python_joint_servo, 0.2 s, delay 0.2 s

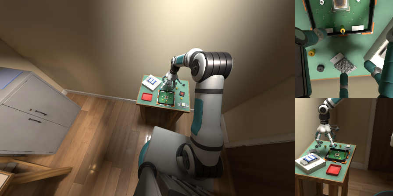R joints -18 45 87 4 49 -24, 629 198 102, -3 4 -100, 77 64 1, 91, tips 0 -59 147, 112 -37 130, 30 41 147, -30 41 147, -109 -35 133. Torso joints 704. Camera 7 209 834, 48 16 -86, 31 -95 0
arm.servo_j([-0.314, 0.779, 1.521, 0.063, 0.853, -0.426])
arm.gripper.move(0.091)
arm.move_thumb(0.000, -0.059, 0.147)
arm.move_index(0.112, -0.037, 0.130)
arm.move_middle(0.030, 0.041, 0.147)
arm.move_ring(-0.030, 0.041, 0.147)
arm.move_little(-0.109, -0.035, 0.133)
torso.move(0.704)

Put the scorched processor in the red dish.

arm.servo_j([-0.326, 0.660, 1.686, 0.077, 0.802, -0.342])
arm.gripper.move(0.059)
arm.move_thumb(0.000, -0.043, 0.145)
arm.move_index(0.112, -0.037, 0.129)
arm.move_middle(0.020, 0.027, 0.135)
arm.move_ring(-0.019, 0.026, 0.134)
arm.move_little(-0.113, -0.036, 0.129)
